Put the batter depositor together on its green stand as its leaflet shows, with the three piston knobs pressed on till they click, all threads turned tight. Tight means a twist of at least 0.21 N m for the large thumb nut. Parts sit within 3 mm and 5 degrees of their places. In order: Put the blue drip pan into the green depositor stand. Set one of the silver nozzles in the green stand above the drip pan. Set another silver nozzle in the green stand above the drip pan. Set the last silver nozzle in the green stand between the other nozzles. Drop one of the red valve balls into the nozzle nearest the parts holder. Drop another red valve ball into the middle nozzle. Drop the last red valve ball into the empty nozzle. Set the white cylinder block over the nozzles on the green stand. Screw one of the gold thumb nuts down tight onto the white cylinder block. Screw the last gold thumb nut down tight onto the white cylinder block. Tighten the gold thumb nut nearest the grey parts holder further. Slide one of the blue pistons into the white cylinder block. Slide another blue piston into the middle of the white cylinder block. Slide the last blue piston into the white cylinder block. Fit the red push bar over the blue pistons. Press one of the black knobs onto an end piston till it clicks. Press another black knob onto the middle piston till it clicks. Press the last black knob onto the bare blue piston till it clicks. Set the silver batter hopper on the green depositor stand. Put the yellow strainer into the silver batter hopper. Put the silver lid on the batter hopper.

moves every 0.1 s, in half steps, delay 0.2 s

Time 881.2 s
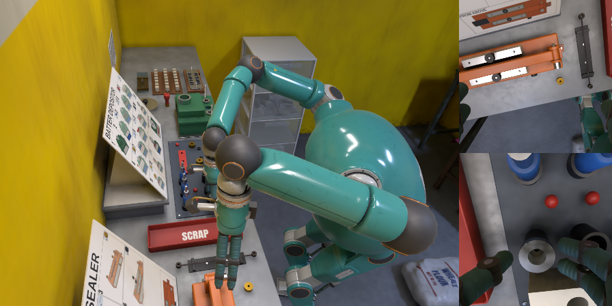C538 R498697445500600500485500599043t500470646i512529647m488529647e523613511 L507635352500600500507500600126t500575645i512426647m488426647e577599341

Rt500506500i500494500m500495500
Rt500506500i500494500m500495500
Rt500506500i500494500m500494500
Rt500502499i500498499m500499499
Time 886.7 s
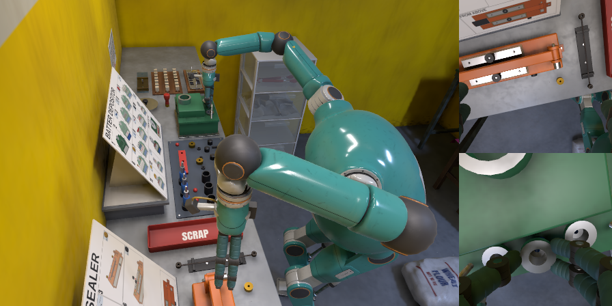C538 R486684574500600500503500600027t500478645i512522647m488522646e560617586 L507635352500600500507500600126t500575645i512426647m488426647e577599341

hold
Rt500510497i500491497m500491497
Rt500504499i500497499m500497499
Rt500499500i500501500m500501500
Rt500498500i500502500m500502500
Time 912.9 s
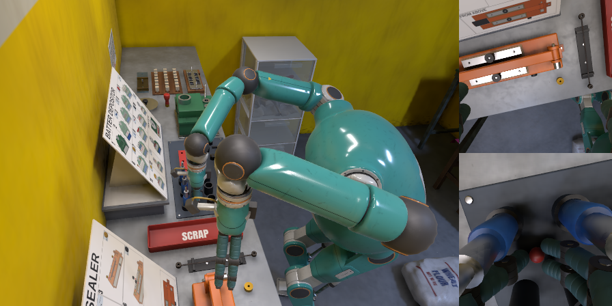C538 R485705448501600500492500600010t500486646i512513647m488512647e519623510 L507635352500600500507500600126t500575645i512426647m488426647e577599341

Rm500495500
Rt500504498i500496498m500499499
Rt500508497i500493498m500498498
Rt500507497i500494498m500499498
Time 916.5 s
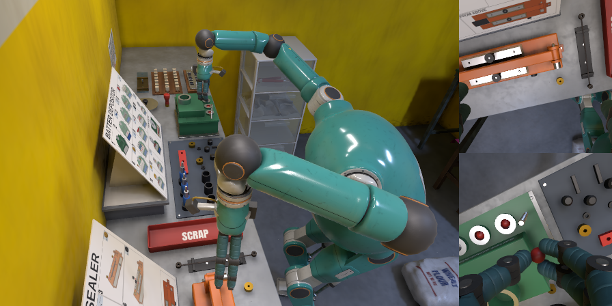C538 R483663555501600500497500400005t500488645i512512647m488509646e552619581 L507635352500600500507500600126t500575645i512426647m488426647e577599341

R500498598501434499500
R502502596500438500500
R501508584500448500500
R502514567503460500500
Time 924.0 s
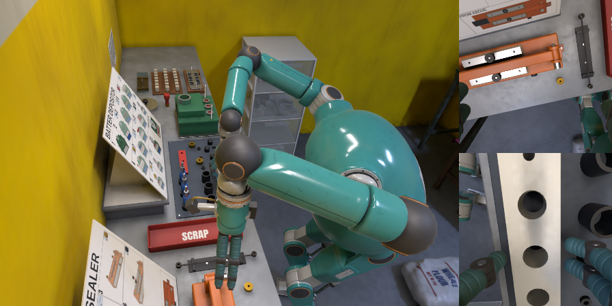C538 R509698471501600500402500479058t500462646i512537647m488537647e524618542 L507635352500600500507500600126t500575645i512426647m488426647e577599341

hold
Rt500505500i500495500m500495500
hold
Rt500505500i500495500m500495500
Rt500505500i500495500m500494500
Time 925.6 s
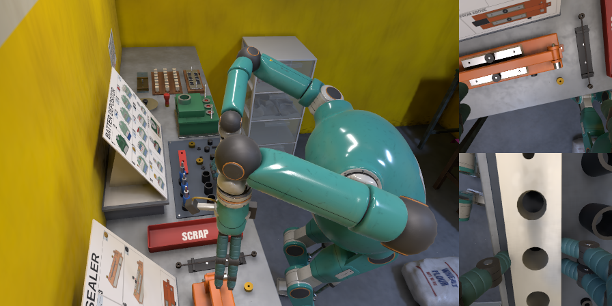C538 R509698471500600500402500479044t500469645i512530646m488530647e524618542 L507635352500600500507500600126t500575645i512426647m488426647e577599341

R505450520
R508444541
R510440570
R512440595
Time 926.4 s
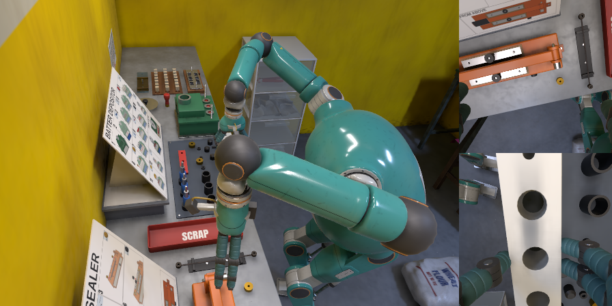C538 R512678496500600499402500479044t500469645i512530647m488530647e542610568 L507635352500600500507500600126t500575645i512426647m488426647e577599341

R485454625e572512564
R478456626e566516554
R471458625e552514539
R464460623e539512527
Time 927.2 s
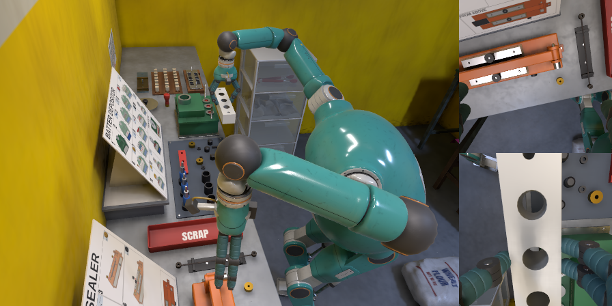C538 R500660549500600499402500478044t500469645i512530647m488530647e565614587 L507635352500600500507500600126t500575645i512426647m488426647e577599341

R451490583
R458498563
R466510542
R475516526
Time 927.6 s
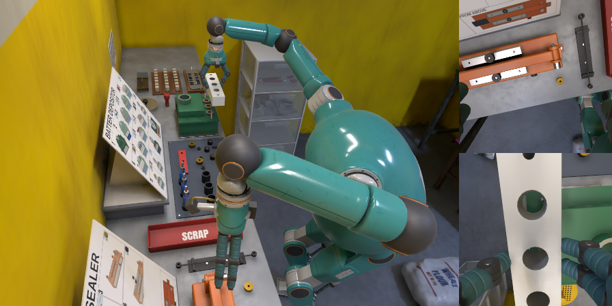C538 R490656569500600499402500478044t500469645i512530647m488530647e561615585 L507635352500600500507500600126t500575645i512426647m488426647e577599341

R488512514
hold
hold
hold
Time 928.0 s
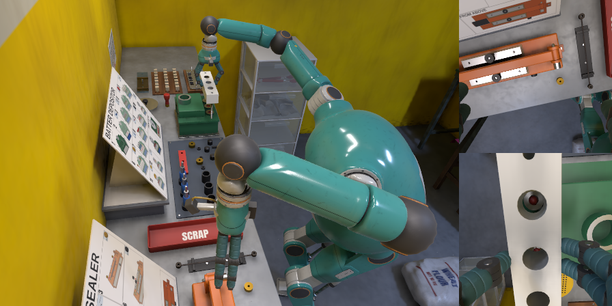C538 R485659575500600500402500478044t500469645i512530647m488530647e559616585 L507635352500600500507500600126t500575645i512426647m488426647e577599341

hold
R500502500
R500506500501500499500
R501508501
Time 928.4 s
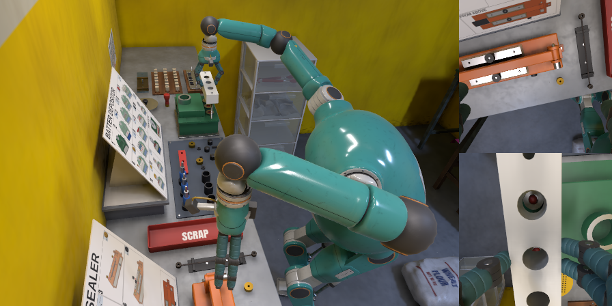C538 R485660575500600500402500478044t500469645i512530647m488530647e559616585 L507635352500600500507500600126t500575645i512426647m488426647e577599341

R500508500
R500508500
R500510500
R501510499
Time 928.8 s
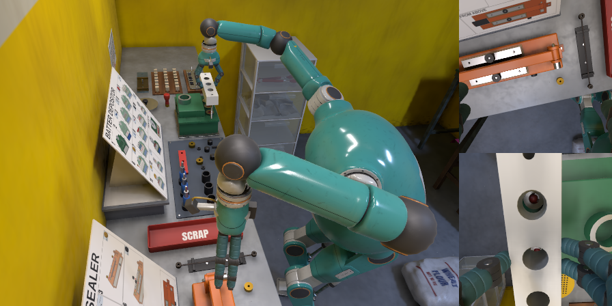C538 R485662575500600500402500478044t500469645i512530647m488530647e558617585 L507635352500600500507500600126t500575645i512426647m488426647e577599341

R501508499
R500508500
R500508500
R500510500
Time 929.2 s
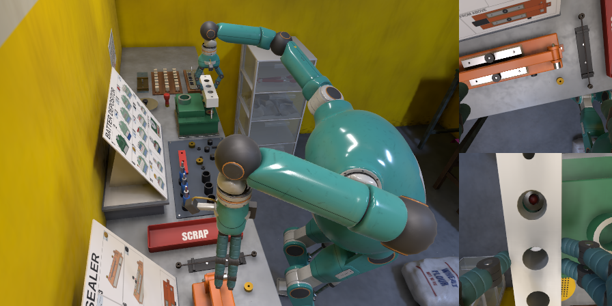C538 R485664575500600500402500478044t500469645i512530647m488530647e559618585 L507635352500600500507500600126t500575645i512426647m488426647e577599341

R500510500
R500508500
R500508500
R500508500
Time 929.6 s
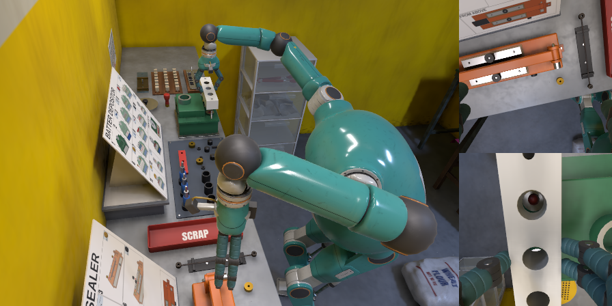C538 R485667575500600500402500478044t500469645i512530647m488530647e559618586 L507635352500600500507500600126t500575645i512426647m488426647e577599341

R500508500
R500510500
R500510500
R501510499
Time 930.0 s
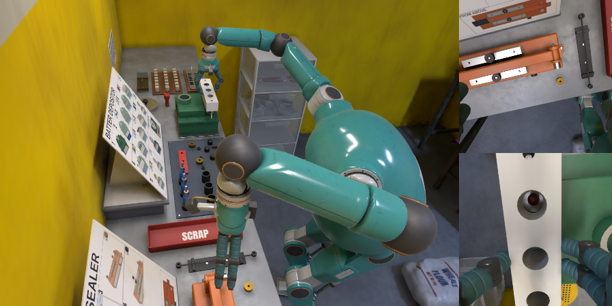C538 R485670575500600500402500478044t500469645i512530647m488530647e559619586 L507635352500600500507500600126t500575645i512426647m488426647e577599341

R500508497
R499508499
R500508500
R500510500
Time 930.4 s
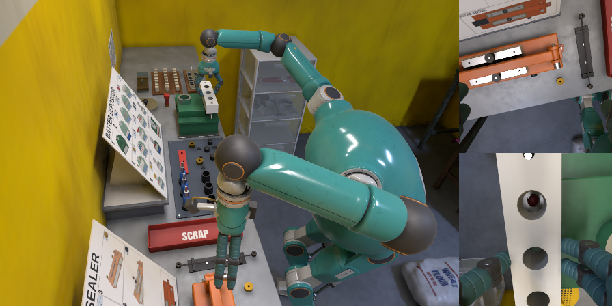C538 R486672575500600500402500479044t500469645i512530647m488530647e559620587 L507635352500600500507500600126t500575645i512426647m488426647e577599341

R500510500
R500508500
R500508500
R500508500
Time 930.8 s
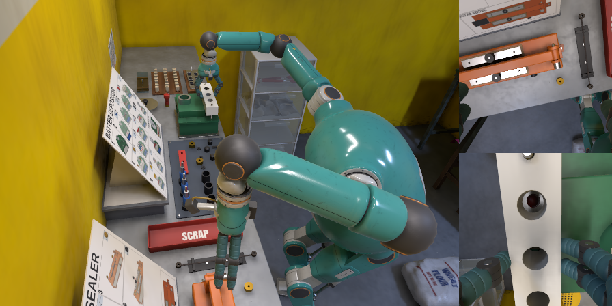C538 R486674575500600500402500478044t500469645i512530647m488530647e559621587 L507635352500600500507500600126t500575645i512426647m488426647e577599341

R500510500
R500510500
R500510500e501496499
R500506500
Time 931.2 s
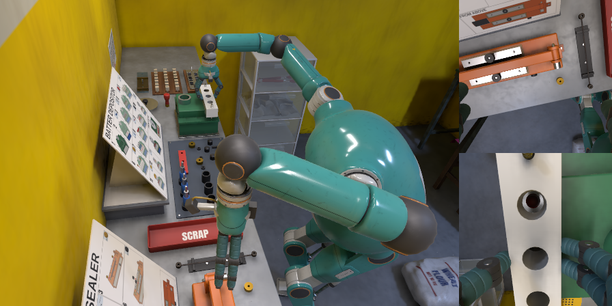C538 R485677575500600500402500478044t500469645i512530647m488530647e559621587 L507635352500600500507500600126t500575645i512426647m488426647e577599341

R500502497
R500502497
R500504500
hold
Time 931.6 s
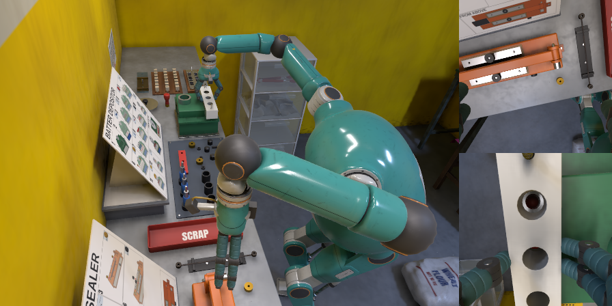C538 R486678575500600500402500478044t500469645i512530647m488530647e559621587 L507635352500600500507500600126t500575645i512426647m488426647e577599341

hold
hold
R500502500
hold
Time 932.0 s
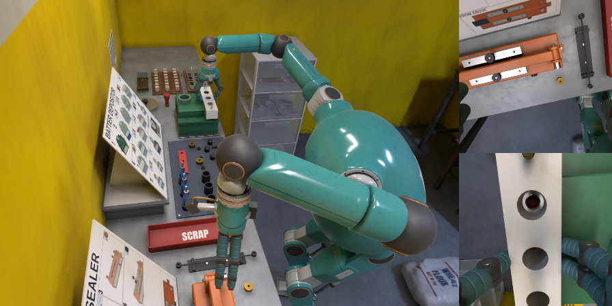C538 R486678575500600500402500478044t500469645i512530647m488530647e560621587 L507635352500600500507500600126t500575645i512426647m488426647e577599341

hold
hold
hold
hold
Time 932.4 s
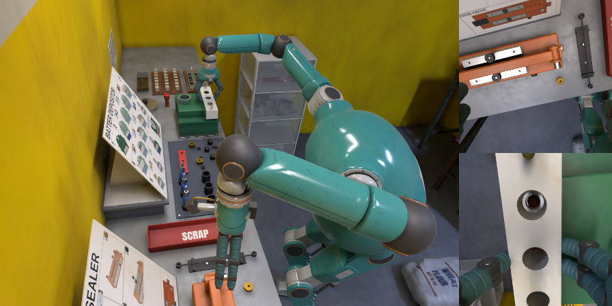C538 R486678575500600500402500478044t500469645i512530647m488530647e560621587 L507635352500600500507500600126t500575645i512426647m488426647e577599341

hold
hold
hold
hold
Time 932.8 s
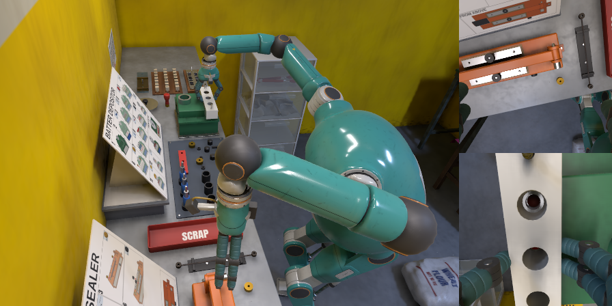C538 R486678575500600500402500478044t500469645i512530647m488530647e560621587 L507635352500600500507500600126t500575645i512426647m488426647e577599341

hold
hold
hold
hold
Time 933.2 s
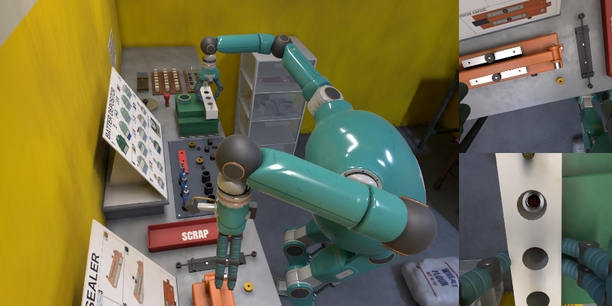C538 R486678575500600500402500478044t500469645i512530647m488530647e560621587 L507635352500600500507500600126t500575645i512426647m488426647e577599341

hold
hold
hold
hold
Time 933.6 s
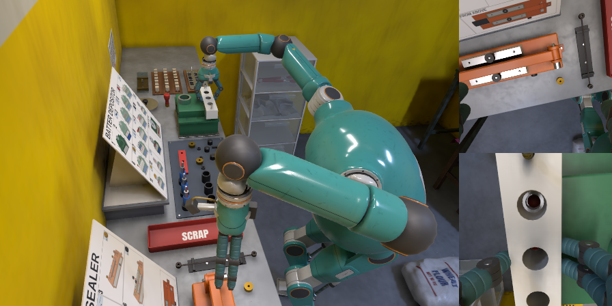C538 R486678575500600500402500478044t500469645i512530647m488530647e560621587 L507635352500600500507500600126t500575645i512426647m488426647e577599341

R500498500
hold
hold
hold
Rt500521494
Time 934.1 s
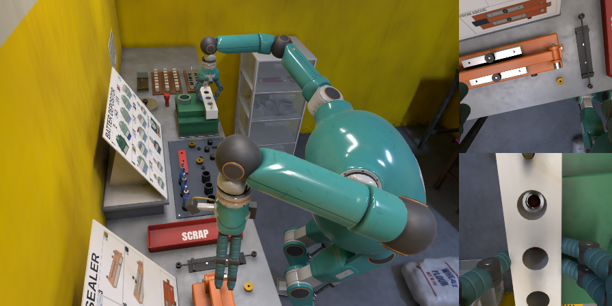C538 R486678575500600500402500478044t500469645i512530647m488530647e560621587 L507635352500600500507500600126t500575645i512426647m488426647e577599341

R500502500t500510498i500492498m500492498
R499504499t500499500i500501500m500501500
Rt500499500i500502500m500502500
Rt500498500i500503500m500503500
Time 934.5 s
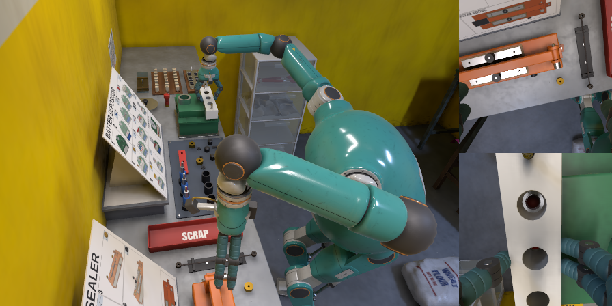C538 R486678575500600500402500479045t500468645i512530647m488531647e559621587 L507635352500600500507500600126t500575645i512426647m488426647e577599341

Rt500497500i500504500m500504500
Rt500495500i500506500m500506500
Rt500495500i500507500m500507500
Rt500497500i500506500m500506500
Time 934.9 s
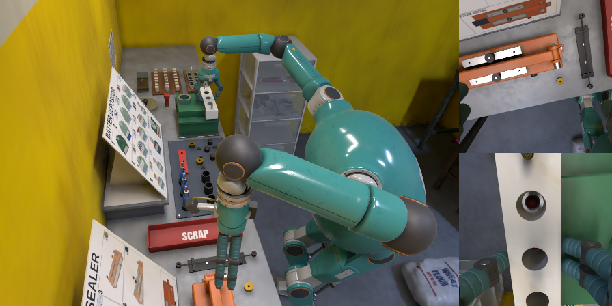C538 R485678575500600500402500478053t500464645i512534646m488534647e559621587 L507635352500600500507500600126t500575645i512426647m488426647e577599341

Ri500505500m500505500
hold
hold
Ri500502501
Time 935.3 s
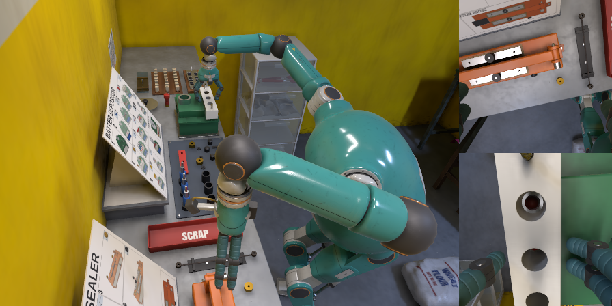C538 R485679575500600500402500478061t500461645i512539646m488539646e559621587 L507635352500600500507500600126t500575645i512426647m488426647e577599341

R500488500i500501501
R500466500m500501501
R495456480500490500500i500498500m500498500
R485462448500476500500
R476476418500458500500i500498500
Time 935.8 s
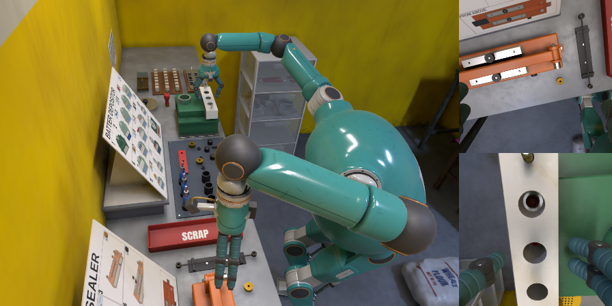C538 R485673573500600500403500476062t500461645i512540647m488540647e559620586 L507635352500600500507500600126t500575645i512426647m488426647e577599341

R471492401499444499500e455488466
R470504397499436499500i500499500m500499500e453488461
R473512400500432500500
R476522406500432500500
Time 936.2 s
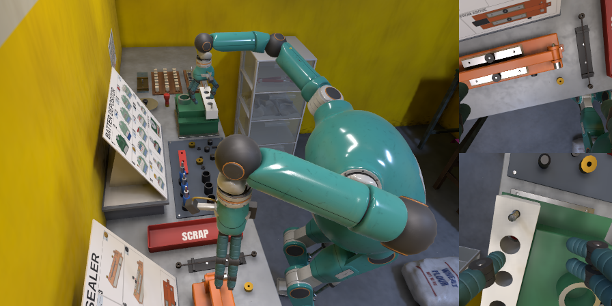C538 R480670553500600500419500441060t500461645i512538647m488538646e550617579 L507635352500600500507500600126t500575645i512426647m488426647e577599341

R475532408500434500500
R477544416500436500500
R479558424500438500500
R484564444497448500500
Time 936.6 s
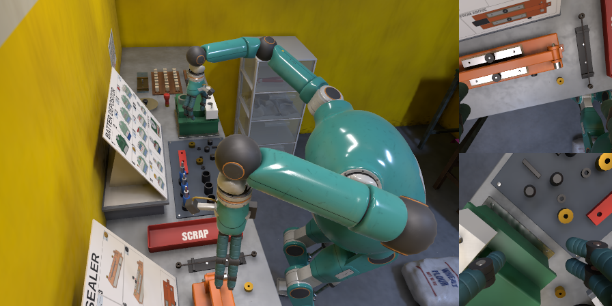C538 R475677533500600501458501409060t500461645i512538647m488538646e539620571 L507635352500600500507500600126t500575645i512426647m488426647e577599341

R490562463497460500500e479520484
R495552483500472500500e485518489
R499542493501480501500e493516498
R500530497500488500500
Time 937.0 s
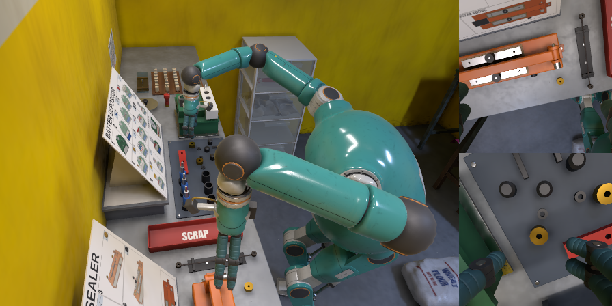C538 R473690524501600501489501401060t500461645i512538647m488538646e534625566 L507636352500600500507500600126t500575645i512426647m488426647e577599341

hold
hold
hold
hold
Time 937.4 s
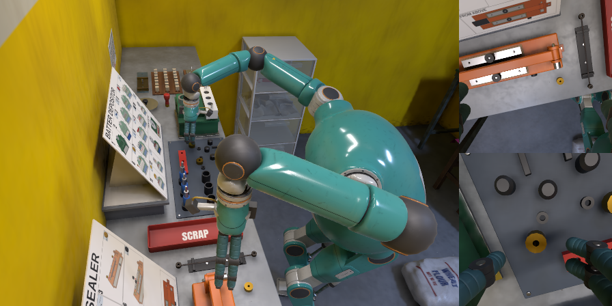C538 R473694524501600501494501400060t500461645i512538647m488538646e533627566 L507635352500600500507500600126t500575645i512426647m488426647e577599341

hold
hold
R500500503
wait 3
R500502500t500505500i500495500m500495500
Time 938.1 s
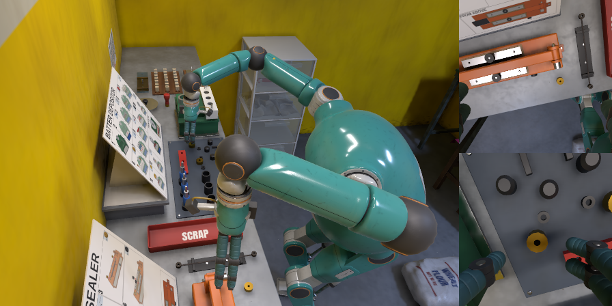C538 R473694524500600501494501400060t500461645i512538647m488538646e533627567 L507635352500600500507500600126t500575645i512426647m488426647e577599341

R500504500t500512500i500488500m500488500
R499508499499500501500t500512500i500488500m500488500
R499508499t500505499i500496499m500496499
R500506500t500502500i500497500m500498500
R500506500t500505499i500495499m500496499
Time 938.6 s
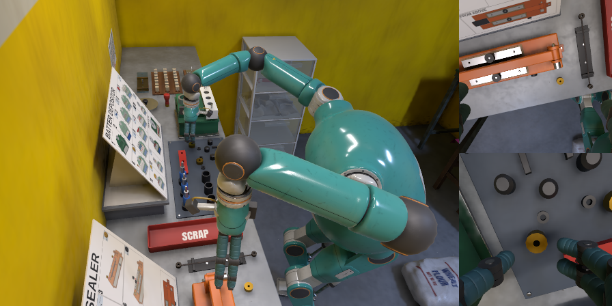C538 R472695524500600500494500400039t500472645i512528646m488528646e533627567 L507635352500600500507500600126t500575645i512426647m488426647e577599341

R500508500t500514497i500489498m500490498
R500508500t500502500i500498500m500499500
R500508500t500497501i500502501m500501501
R500508500t500493502
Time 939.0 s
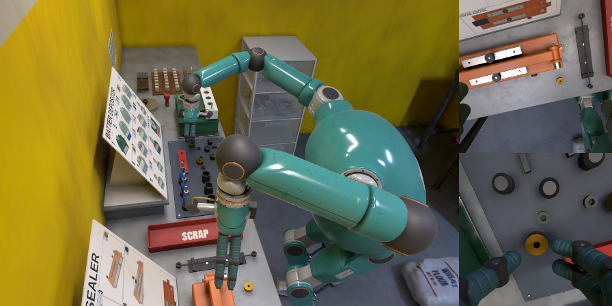C538 R472697524500600500494500400026t500479644i512522646m488523645e533628567 L507635352500600500507500600126t500575645i512426647m488426647e577599341

R500514500
R500522500
R500526500
R500524500
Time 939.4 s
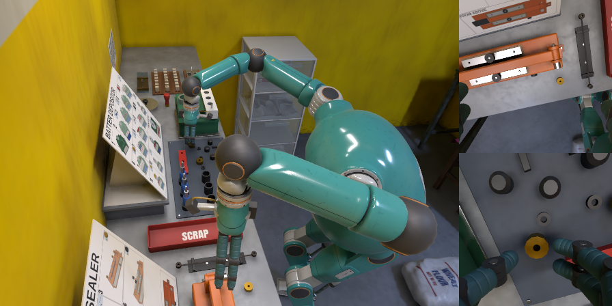C538 R472700524500600500494500400034t500474645i512525647m488525646e533630567 L507635352500600500507500600126t500575645i512426647m488426647e577599341

R500520500
R500516500
R500510500
R500504500
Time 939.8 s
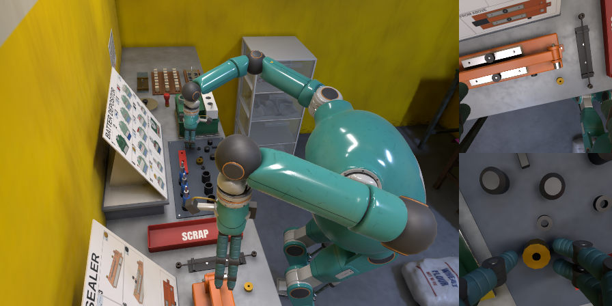C538 R472704524500600500494500400034t500474646i512525647m488525646e532632567 L507635352500600500507500600126t500575645i512426647m488426647e577599341

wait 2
Rt500505500i500495500m500495500
hold
Rt500505500i500494500m500495500
Rt500505500i500494500m500495500
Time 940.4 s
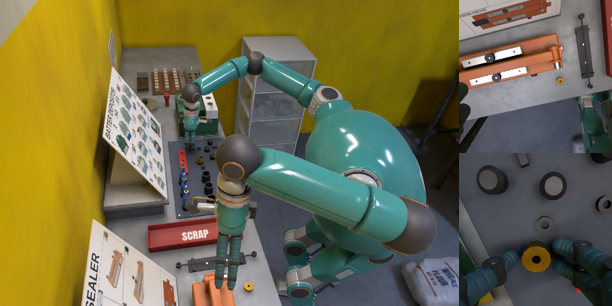C538 R472705524500600500494500400030t500476646i512523647m488523646e532632567 L507635352500600500507500600126t500575645i512426647m488426647e577599341

Rt500505500i500494500m500495500
Rt500501500i500499500m500495500
Rm500495500
Rt500503499i500496499m500499500
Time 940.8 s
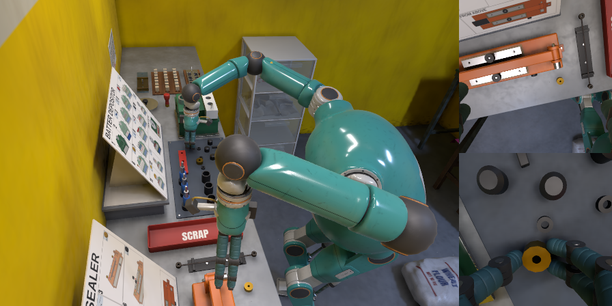C538 R472705524500600500494500400021t500480646i512519647m488517647e532632567 L507635352500600500507500600126t500575645i512426647m488426647e577599341

Rt500508498i500493498m500497499
Rt500511497i500492498m500496498
Rm500495498
Ri500492497
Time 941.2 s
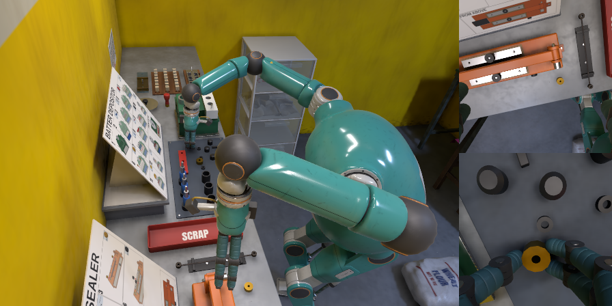C538 R472705524500600500494500400019t500481646i512518647m488516647e532632567 L507635352500600500507500600126t500575645i512426647m488426647e577599341

Ri500491497m500494498
hold
hold
R500486500t500510496i500491497
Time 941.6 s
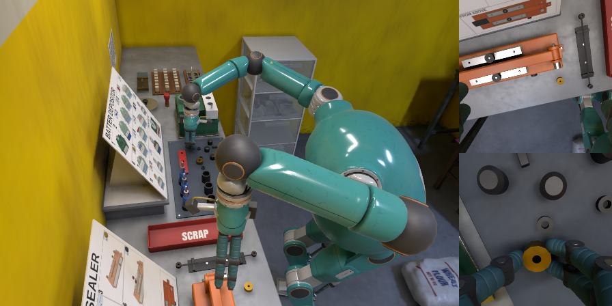C538 R472705524500600500494500400019t500481646i512518647m488516647e532632567 L507635352500600500507500600126t500575645i512426647m488426647e577599341

R501470501500498500500
R507456510500482500500i500490497m500493498
R513450520500462500500e521474516
R519446526500448500500t500511496i500489496m500492497e525474521
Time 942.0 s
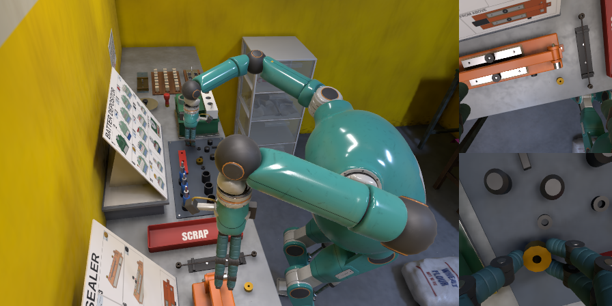C538 R473699525500600500500500400018t500482646i512518647m488516647e534630568 L507635352500600500507500600126t500575645i512426647m488426647e577599341

R520448528500442500500e527480524
R519452529500438500500e526484522
R519456529500436500500e525486521
R519458526500436497500e522490518
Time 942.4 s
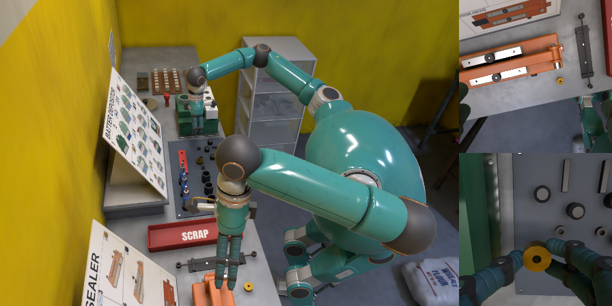C538 R477687532499600500546500411018t500482646i512518647m488515646e540625573 L507636352500600500507500600126t500575645i512426647m488426647e577599341

R517458525500438497500e522486515
R517462525500438500500
R519462526500436500500
R517460528500436500500
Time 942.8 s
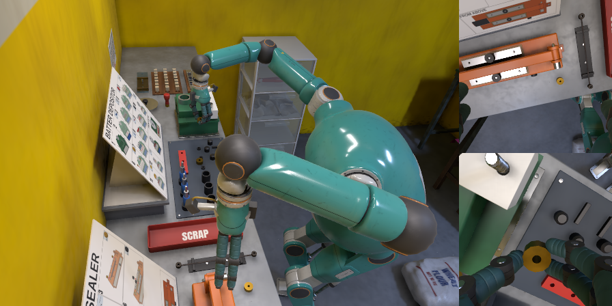C538 R481679537499600499578500437018t500482646i512518647m488515646e545623577 L507636352500600500507500600126t500575645i512426647m488426647e577599341

R517458528499436499500
R520458528500436497500
R521458529501438499500
R521458532500442500500e526488514
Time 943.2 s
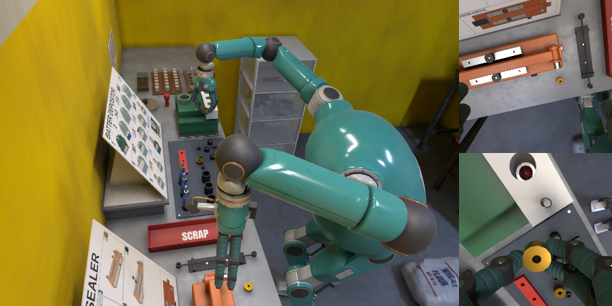C538 R485669544500600499599500487018t500482646i512518647m488515646e549621581 L507635352500600500507500600126t500575645i512426647m488426647e577599341

R521460532500446500500e525486512
R520466528500456500500
R516478523500470500500
R508490514501484499500
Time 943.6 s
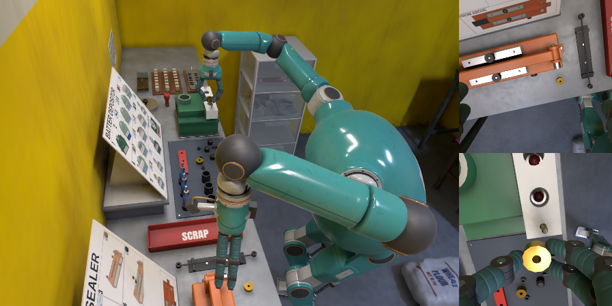C538 R489662549500600499598501520018t500482646i512518647m488515646e555619584 L507635352500600500507500600126t500575645i512426647m488426647e577599341

hold
R500500500
hold
hold
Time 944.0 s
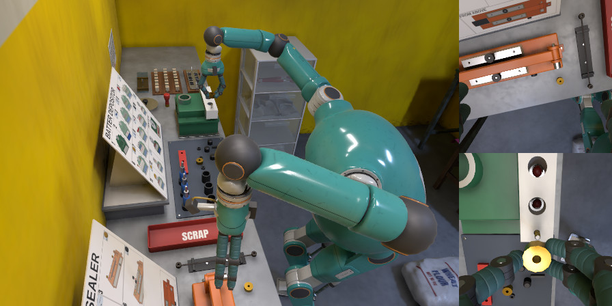C538 R490661551500600500596500527018t500482646i512518647m488515646e556619584 L507636352500600500507500600126t500575645i512426647m488426647e577599341

R501502501
R500504503499500499500
R498506504
R500506506
R500508503
